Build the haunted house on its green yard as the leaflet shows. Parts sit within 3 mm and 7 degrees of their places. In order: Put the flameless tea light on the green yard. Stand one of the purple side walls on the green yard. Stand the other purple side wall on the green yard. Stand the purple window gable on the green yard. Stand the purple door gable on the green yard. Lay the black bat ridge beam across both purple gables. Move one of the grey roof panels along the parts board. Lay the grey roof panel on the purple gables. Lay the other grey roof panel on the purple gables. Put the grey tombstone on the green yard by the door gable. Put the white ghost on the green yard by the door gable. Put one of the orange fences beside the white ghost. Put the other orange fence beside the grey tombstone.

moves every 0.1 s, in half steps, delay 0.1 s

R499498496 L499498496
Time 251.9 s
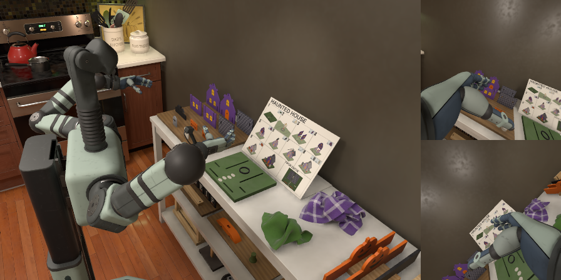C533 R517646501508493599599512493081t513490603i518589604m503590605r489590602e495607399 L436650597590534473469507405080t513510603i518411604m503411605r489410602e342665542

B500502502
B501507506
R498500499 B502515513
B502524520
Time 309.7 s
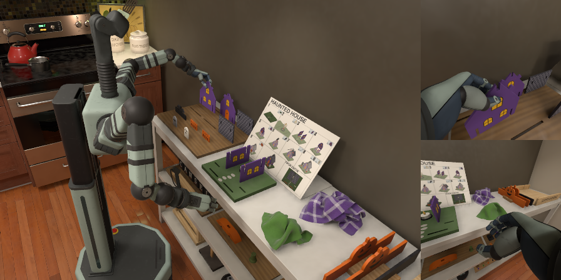C533 R507698468521571567595501469034t513516604i518562605m504563605r490564603e457608462 L505684682537570440415500448001t514466604i518453604m504453603r490445602e402658683

L487470383
L506470382
L523470383
L533470382
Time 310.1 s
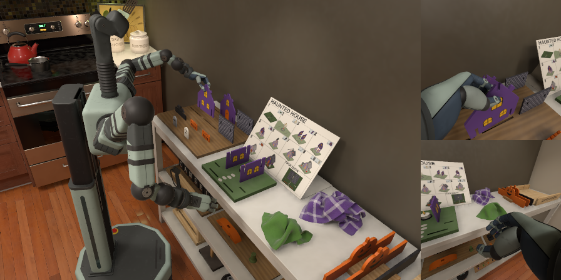C533 R507698468521571567595501469034t513516604i518562605m504563605r490564603e457608462 L505678657537571439415500448001t514466604i518453604m504453603r490445602e400659682

L537468381
L539468383e590458493
L539470383499500498500e599460484
L542476384
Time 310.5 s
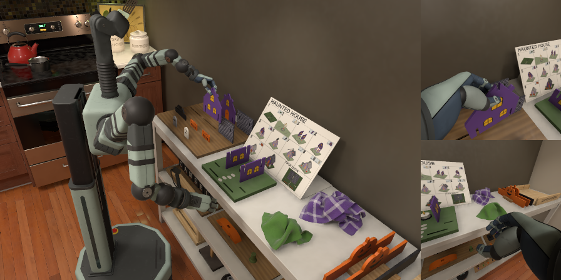C533 R507698468521571567595501469034t513516604i518562605m504563605r490564603e457608462 L513671632537571440415500448001t514466604i518453604m504453603r490445602e415650682

L547476389
L555482388
L560488391
L561492395
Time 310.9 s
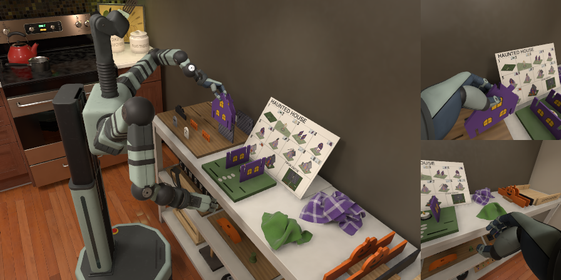C533 R507698468521571567595501469034t513516604i518562605m504563605r490564603e457608462 L525667609537571440415500448001t514466604i518453604m504453603r490445602e438640674

L563494394
L563494394e589482410
L563494394498502499500
L564494396
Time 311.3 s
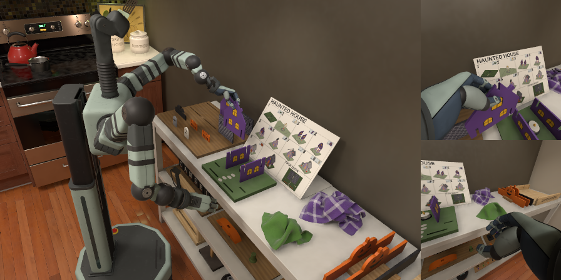C533 R507698468521571567595501469034t513516604i518562605m504563605r490564603e457608462 L540666586537571440415500448001t514466604i518453604m504453603r490445602e459633656

L562494399
L558496404
L552500412
L539508435
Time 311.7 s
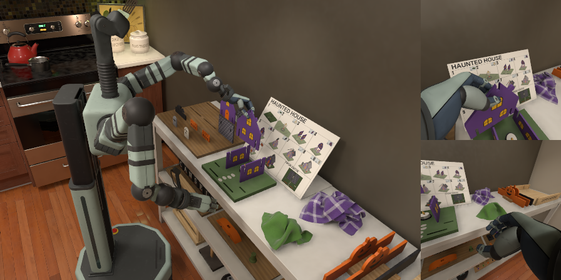C533 R507698468521571567595501469034t513516604i518562605m504563605r490564603e457608462 L554665565536570439414500449001t514466604i518453604m504453603r490445602e472631635

L524514462e522518448
L510514485
L502512499
hold
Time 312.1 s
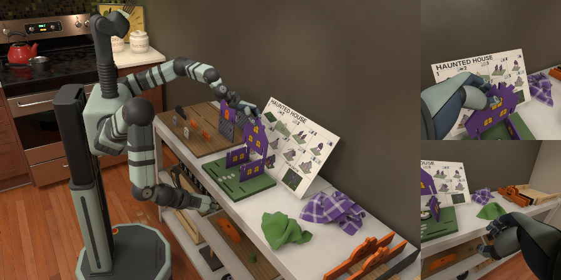C533 R507698468521571567595501469034t513516604i518562605m504563605r490564603e457608462 L559668557537570439414500449001t514466604i518453604m504453603r490445602e476633623

hold
L496498501
hold
hold
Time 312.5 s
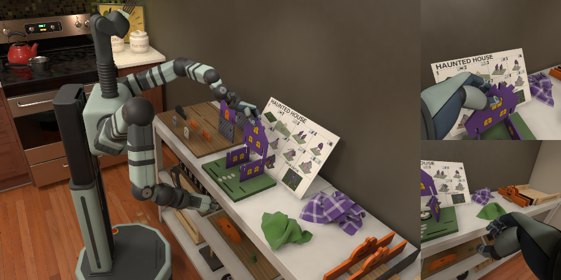C533 R507698468521571567595501469034t513516604i518562605m504563605r490564603e457608462 L559669557537570439414500449001t514466604i518453604m504453603r490445602e476633623

L497498503
hold
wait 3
L495498506
hold
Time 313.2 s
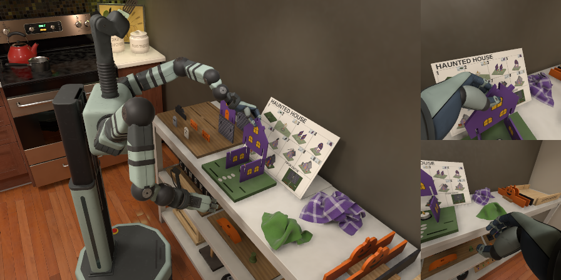C533 R507698468521571567595501469034t513516604i518562605m504563605r490564603e457608462 L559669557537570439414500449001t514466604i518453604m504453603r490445602e476633623

hold
hold
hold
L499500504500502500500
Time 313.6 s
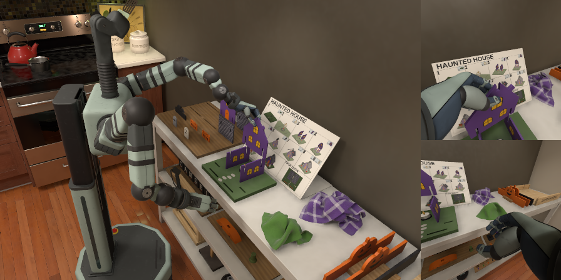C533 R507698468521571567595501469034t513516604i518562605m504563605r490564603e457608462 L559669558537570439414500449001t514466604i518453604m504453603r490445602e476633624

L500500506498506501500
L499504511496508501500
L499504513494510500500
L501506510496510499500
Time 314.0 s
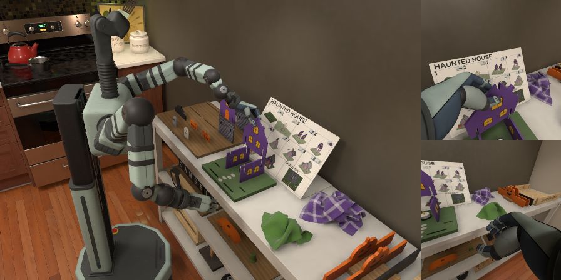C533 R507698468521571567595501469034t513516604i518562605m504563605r490564603e457608462 L559670559534569436412499452001t514466604i518453604m504453603r490445602e476635628

L500508508498508499500
L497508505
L497510503
L496508501
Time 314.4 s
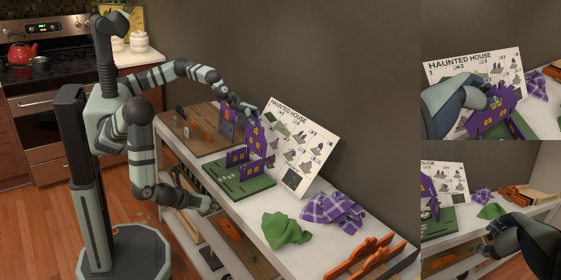C533 R507698468521571567595501469034t513516604i518562605m504563605r490564603e457608462 L559672560531568434410499457001t514466604i518453604m504453603r490445602e476637630

L497510503
L497510503
L497510503
L499510502
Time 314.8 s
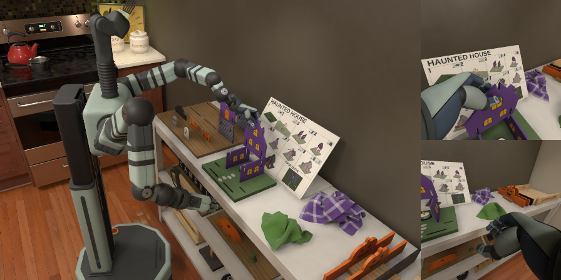C533 R507698468521571567595501469034t513516604i518562605m504563605r490564603e457608462 L559674560531568434410499457001t514466604i518453604m504453603r490445602e476638630

L499510502
L496510501
L496508501
L497508503
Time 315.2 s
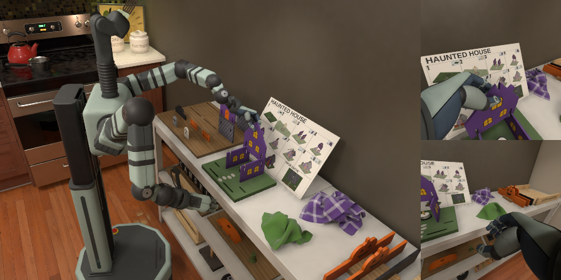C533 R507698468521571567595501469034t513516604i518562605m504563605r490564603e457608462 L559677560531568434410499457001t514466604i518453604m504453603r490445602e476639630

L497510503
L497510503
L497510503
L499508502
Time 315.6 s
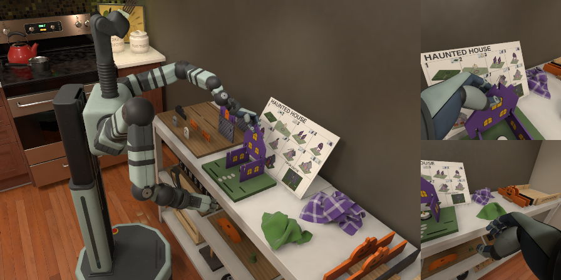C533 R507698468521571567595501469034t513516604i518562605m504563605r490564603e457608462 L559679560531568434410499457001t514466604i518453604m504453603r490445602e476640631

L498506501
hold
hold
hold
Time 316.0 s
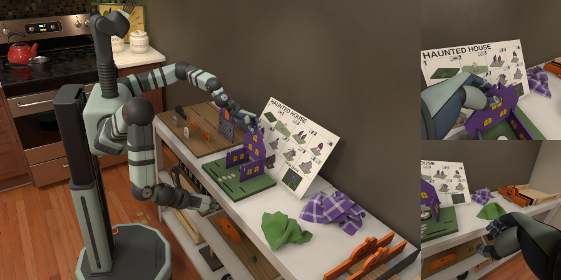C533 R507698468521571567595501469034t513516604i518562605m504563605r490564603e457608462 L560681560531568434410499457001t514466604i518453604m504453603r490445602e476641631

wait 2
L497498503
L497500503
L498502501498500499500
L498506501
L498506501
L498506501
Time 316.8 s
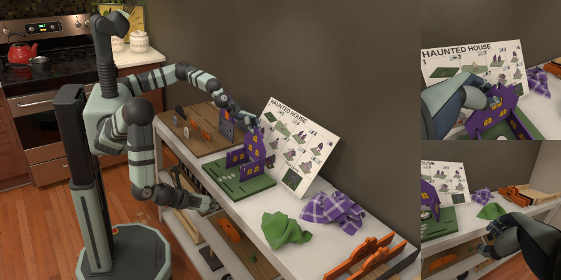C533 R507698468521571567595501469034t513516604i518562605m504563605r490564603e457608462 L560682560531567433410499457001t514466604i518453604m504453603r490445602e477642631

L498506499
L496506501
L497506503
L497508503
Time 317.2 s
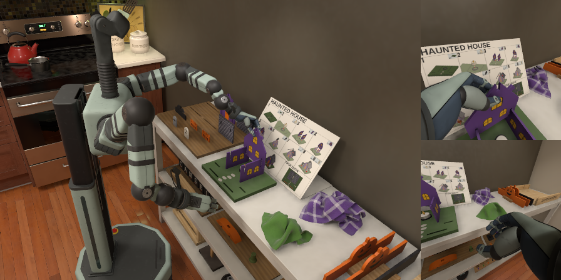C533 R507698468521571567595501469034t513516604i518562605m504563605r490564603e457608462 L560683559531567433410499457001t514466604i518453604m504453603r490445602e477643631

L496510501
L498510501
L499508502
L499508502
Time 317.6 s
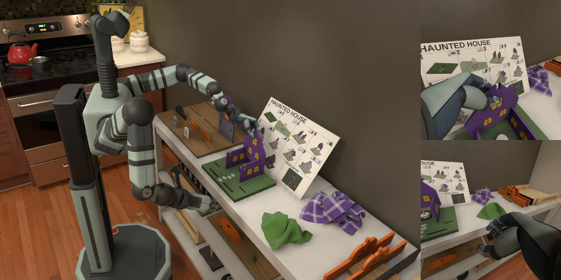C533 R507698468521571567595501469034t513516604i518562605m504563605r490564603e457608462 L560686559531567433410499457001t514466604i518453604m504453603r490445602e477644631

L497510503
L496510501
L497510503
L496510501
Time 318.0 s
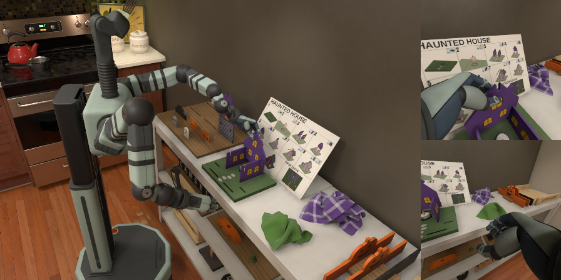C533 R507698468521571567595501469034t513516604i518562605m504563605r490564603e457608462 L560688559531567433410499457001t514466604i518453604m504453603r490445602e477645631

L496510501
L498510501
L499510502
L497508503e502518501
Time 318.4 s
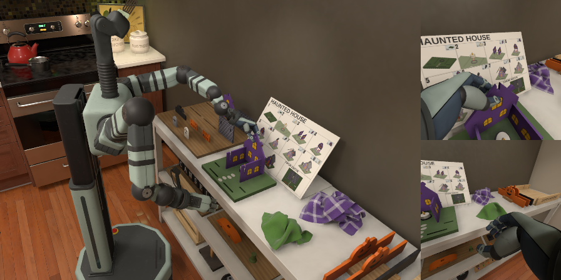C533 R507698468521571567595501469034t513516604i518562605m504563605r490564603e457608462 L560691559531567433410499457001t514466604i518453604m504453603r490445602e477646631

L497508503e502518501
L497510503e503508497
L499510502
L498506501
